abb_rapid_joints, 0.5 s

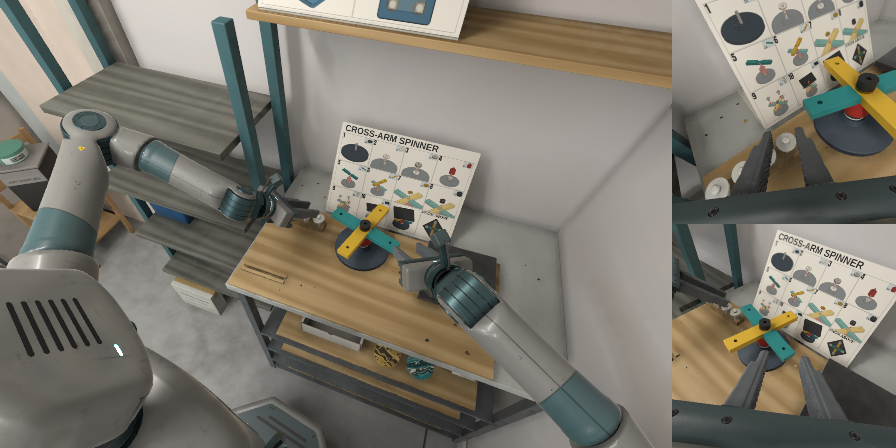R joints 76 63 -66 136 -116 60 39, 586 -182 227, 62 49 -62, 62 -79 0, 46. L joints 103 44 -118 127 -151 53 88, 663 138 121, 72 -29 -63, -37 -93 0, 33. Torso joints 695. Camera 119 -234 851, 56 29 -77, 48 -88 2
T_ROB_R: MoveAbsJ [76.2,63.0,-65.5,135.6,-116.2,59.8,38.8], vmax, fine, tool0;
T_ROB_R: g_MoveTo 45.6;
T_ROB_L: MoveAbsJ [102.8,44.3,-118.4,126.8,-150.8,53.4,88.4], vmax, fine, tool0;
T_ROB_L: g_MoveTo 32.9;
Set_torso [695.4];

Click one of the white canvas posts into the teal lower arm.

T_ROB_R: MoveAbsJ [76.2,62.8,-65.5,135.6,-116.3,59.9,38.9], vmax, fine, tool0;
T_ROB_L: MoveAbsJ [98.5,41.5,-118.0,120.9,-153.6,51.0,88.7], vmax, fine, tool0;
